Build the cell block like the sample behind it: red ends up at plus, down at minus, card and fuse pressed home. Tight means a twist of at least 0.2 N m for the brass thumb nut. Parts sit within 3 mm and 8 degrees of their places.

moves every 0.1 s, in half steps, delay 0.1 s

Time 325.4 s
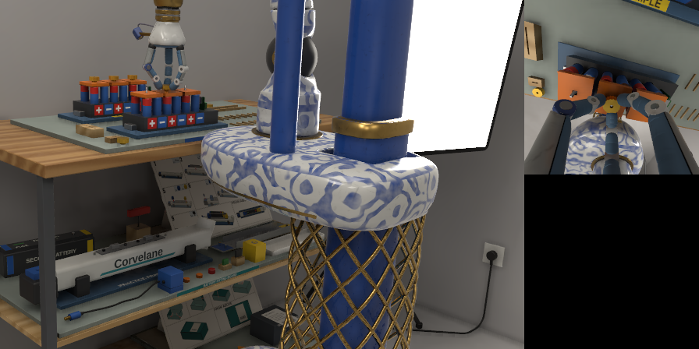C514 R441551658499600499590501543021t500482646i516509646m484510646e502445625

R499498498500614500500t500509496i489493494m509490494
R500498500500608500500
R500498500500568500500
R499498498500526500500
Rt500508496i491495495m508492495
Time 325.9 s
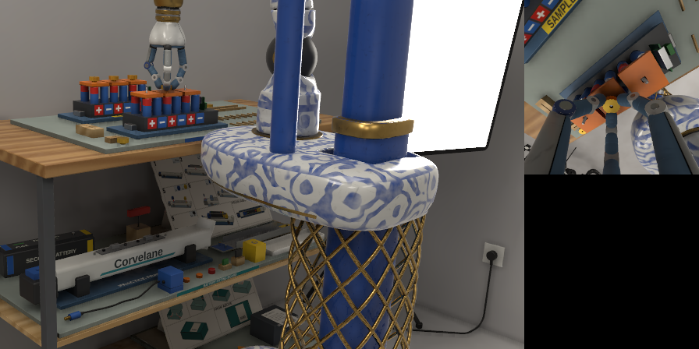C514 R441551658499600500593500462021t500481646i516509646m484509646e502445625

Rt500507497i492496496m507493496
R499498498500490500500t500506498i493496497m505494497
R500498500500452500500t500502499i497499499m502498499
R500498500500410500500t500500499i501500500m499500500
R499498498500390500500t500499500m499501500
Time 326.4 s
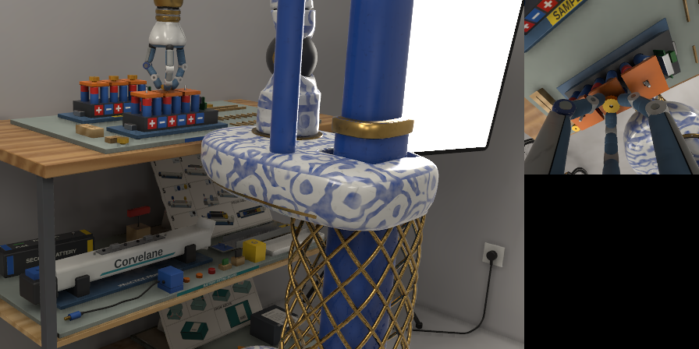C514 R441551658499600500597500475022t500481647i516510646m483509646e502445625

R500498500500386500500t500498500i502499500m499502500
R500500500500386500500t500497500i502500499m498502500
R500500500500386500500t500497500i502501499m497502500
R500500500498386501500m498501500
R500500500498386501500i502501500
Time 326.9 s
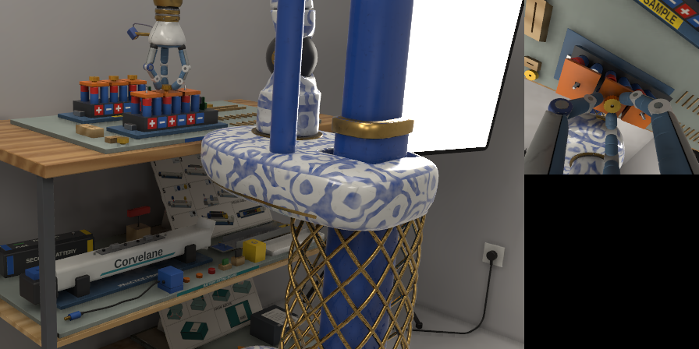C514 R441551657500600500563501578029t500477646i519511646m480511646e502445625

R500500500500386500500t500499500m499501500
R502500499500386500500
R502500499500386500500
R500500500500386500500i500501500
R500498500500386500500
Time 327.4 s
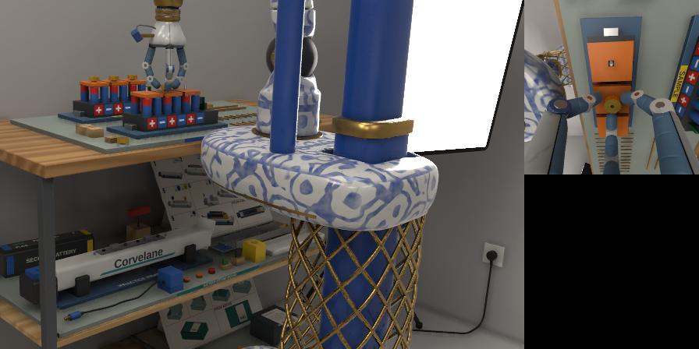C514 R441551657500600499464501593032t500476646i521512646m479512646e502445625

R501498502500386500500
R501500502500386500500
R500500500500386500500
R499500498500386500500
R500500500498386501500
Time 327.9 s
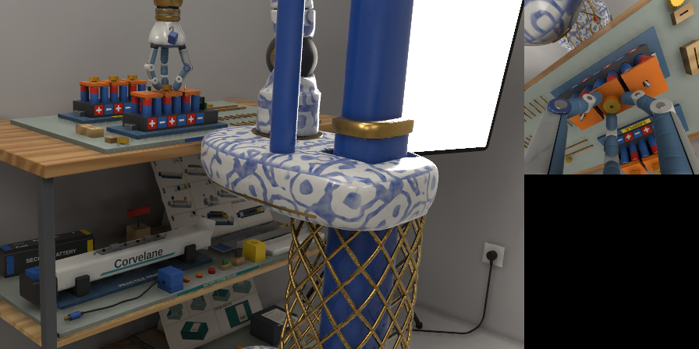C514 R441551657500600500401500514032t500476646i521512646m479512646e502445625

R500500500498386501500
R500500500500386500500
R500498500501386502500
R500498500501386502500
R500500500500386500500
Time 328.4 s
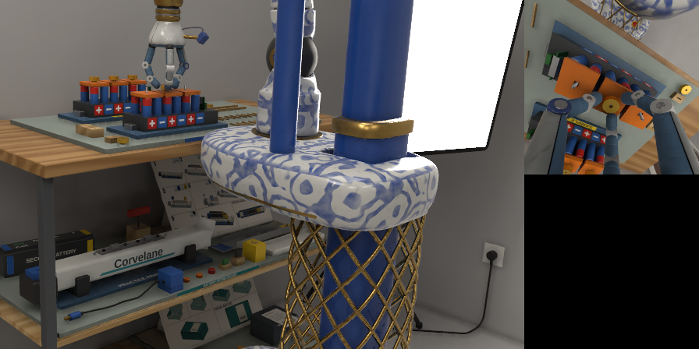C514 R441551657499600499438499421032t500476646i521512646m479512646e502445626

R500500500500386500500
R500500500500386500500
R500500500501384502500t500503500i499499500m502499500
R500500500501386502500t500505500i497498500m504498500
R501500502500394500500
